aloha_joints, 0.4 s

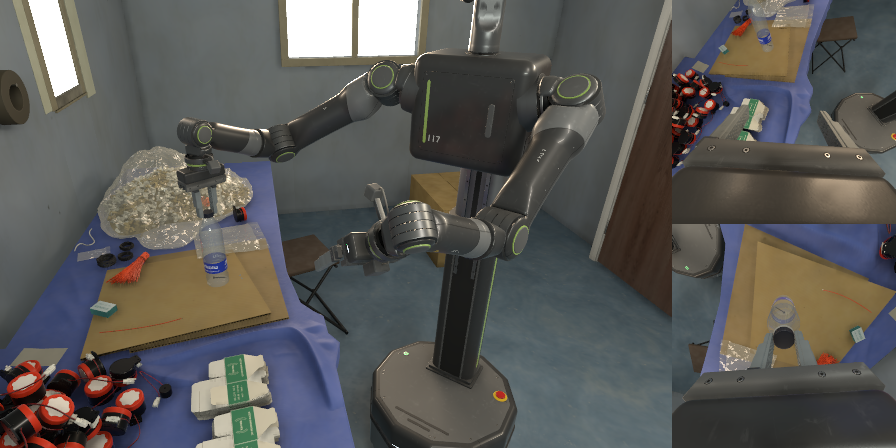R joints 30 52 79 50 -111 100, 525 -522 276, 0 1 -100, 98 -20 0, 29. L joints 52 -2 65 55 -107 91, 597 -35 326, -20 -72 -67, -87 45 -22, 100. Torso joints 824. Camera 1209 372 786, -73 -51 -46, -57 82 0
[0.909, -0.037, 1.143, 0.966, -1.866, 1.596, 0.91, 0.517, 0.899, 1.372, 0.871, -1.937, 1.744, 0.27, 0.824]

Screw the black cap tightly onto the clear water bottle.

[0.909, -0.037, 1.142, 0.967, -1.867, 1.596, 0.91, 0.502, 0.886, 1.274, 0.823, -1.857, 1.661, 0.00, 0.824]
